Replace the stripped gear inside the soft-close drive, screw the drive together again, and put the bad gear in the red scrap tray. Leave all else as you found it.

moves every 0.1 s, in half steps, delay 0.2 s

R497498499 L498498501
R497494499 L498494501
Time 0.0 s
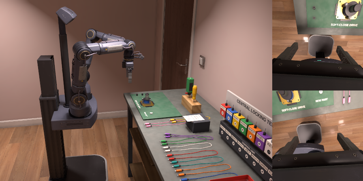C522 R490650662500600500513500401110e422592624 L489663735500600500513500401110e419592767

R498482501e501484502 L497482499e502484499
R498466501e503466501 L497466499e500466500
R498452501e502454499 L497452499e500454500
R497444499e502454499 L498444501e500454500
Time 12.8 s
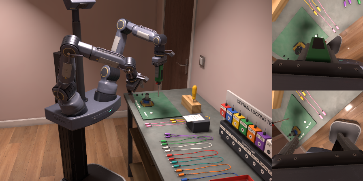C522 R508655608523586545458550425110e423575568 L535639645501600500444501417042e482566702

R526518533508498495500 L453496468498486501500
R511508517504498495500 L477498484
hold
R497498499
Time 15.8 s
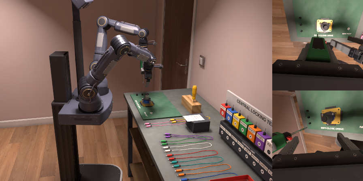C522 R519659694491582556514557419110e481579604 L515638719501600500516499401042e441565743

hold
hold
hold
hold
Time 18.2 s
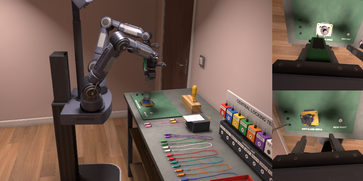C522 R527662671495597524519524405050e477574607 L525647713500600500520500402042e454567740

R520506425470500494500 L502548496
R515504445478500495500 L497522499
R508504461483500496500 L497506499
R504502481
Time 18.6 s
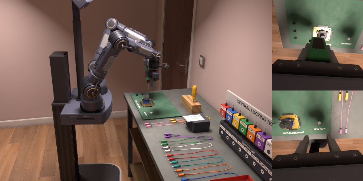C522 R531663657499600505520505402050e476573608 L527658712500600500520500402042e459569738

hold
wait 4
R497500502 L496498501
hold
hold
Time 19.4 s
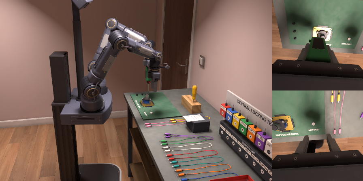C522 R532664653500600500520500402050e476573609 L527659712500600500520500402042e460569738

R497498499
hold
L497498499
L498506501
L500516500
L499520498
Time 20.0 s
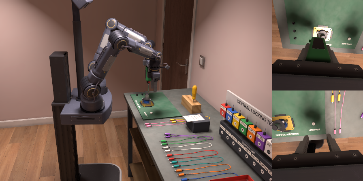C522 R532664653500600500520500402050e476573609 L527659712500600500520500402042e460569738

L499518498
L497512499
L498510501
L497512499
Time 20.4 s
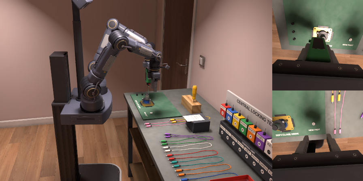C522 R532664653500600500520500402050e476573609 L527663712500600500520500402042e462570738

L497516499
L497516499
L498520501
L498522501
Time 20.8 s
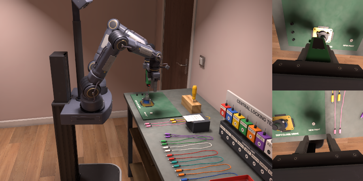C522 R532664653500600500520500402050e476573609 L527665712500600500520500402042e463570738

hold
hold
hold
hold
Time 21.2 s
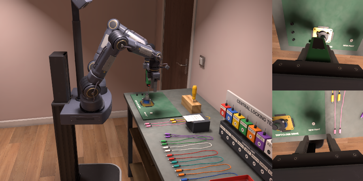C522 R532664653500600500520500402050e476573609 L527665712500600500520500402042e463570738

hold
hold
hold
hold
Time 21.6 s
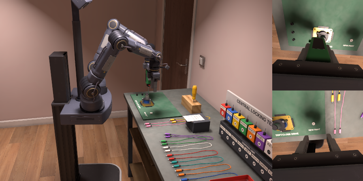C522 R532664653500600500520500402050e476574609 L527665712500600500520500402042e463570738

L498522501
hold
hold
hold
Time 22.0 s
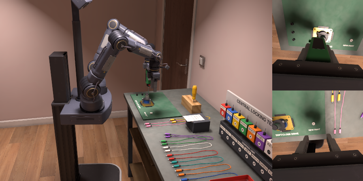C522 R532664653500600500520500402050e476574609 L527665712500600500520500402042e463570738

hold
hold
hold
L496524501
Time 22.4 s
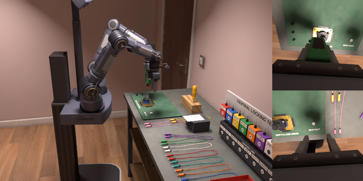C522 R532664653500600500520500402050e476574609 L527665712500600500520500402042e463570738

hold
hold
L497522502500500500500
hold
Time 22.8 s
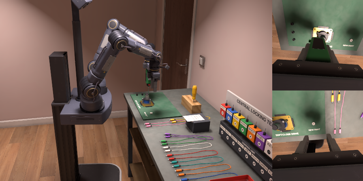C522 R532664653500600500520500402050e476574609 L527665712500600500520500402042e463570738

hold
hold
hold
hold
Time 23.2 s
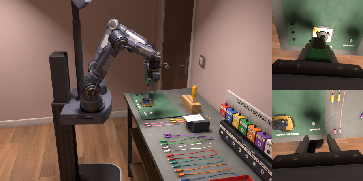C522 R532664653500600500520500402050e476574609 L527665712500600500519500402042e463570738

hold
hold
hold
L496520501
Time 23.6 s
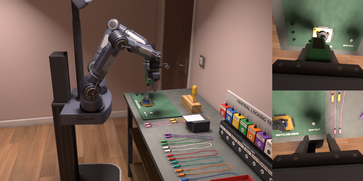C522 R532664653500600500520500402050e476574609 L527665712500600500519500402042e463570738

hold
hold
hold
L497500502
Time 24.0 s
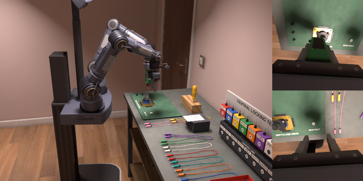C522 R532664653500600500520500402050e476574609 L527665712500600500519500402042e463570738

L498482497
L512476475
L522478450
L517494439
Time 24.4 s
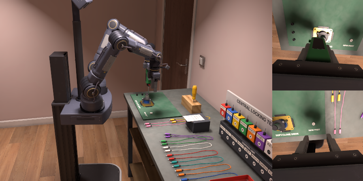C522 R532664653500600500520500402050e476574609 L528663712500600500520500402042e462570737

L505504442
L494506458
L490506470
L493508485
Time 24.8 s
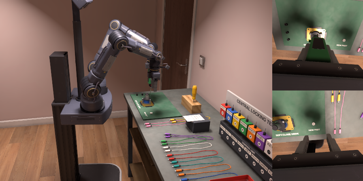C522 R532664653500600500520500402050e476573609 L531662701500600500520500402042e467571733

L497512495
L498514501
L498516501
L497516499
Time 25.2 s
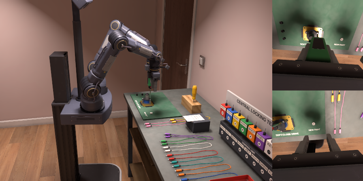C522 R532664653500600500520500402050e476573609 L530665698500600500520500402042e468571731

L497522499
L498524501
hold
hold
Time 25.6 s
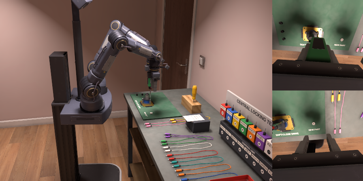C522 R532664653500600500520500402050e476573609 L530665697500600500520500402042e469571731

L497524502
hold
L497524502
hold
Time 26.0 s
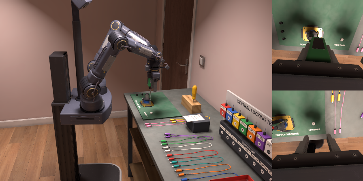C522 R532664653500600500520500402050e476574609 L530665697500600500519500402042e469572731

hold
L497524502
hold
L497524502
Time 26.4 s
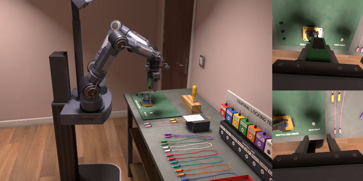C522 R532664653500600500520500402050e476574609 L530665697500600500519500402042e469572731

hold
hold
hold
L497524502
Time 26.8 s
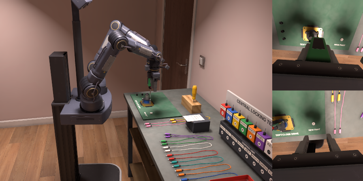C522 R532664653500600500520500402050e476574609 L530665697500600500519500402042e469572731

hold
hold
hold
hold
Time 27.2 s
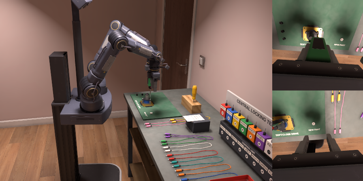C522 R532664653500600500520500402050e476574609 L530665697500600500519500402042e469571731

L497524502
hold
hold
hold
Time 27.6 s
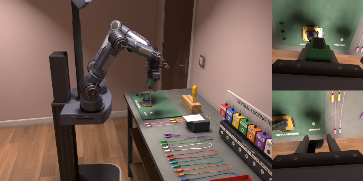C522 R532664653500600500520500402050e476574609 L530665697500600500519500402042e469571731

hold
hold
L497522502
hold
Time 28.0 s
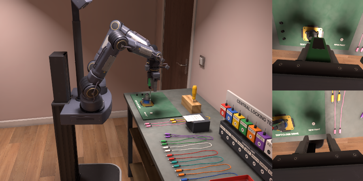C522 R532664653500600500520500402050e476574609 L530665697500600500519500402042e469571731

hold
hold
hold
hold
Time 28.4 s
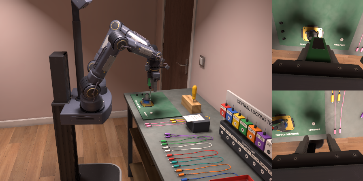C522 R532664653500600500520500402050e476574609 L530665697500600500519500402042e469571731

hold
hold
hold
L496500501
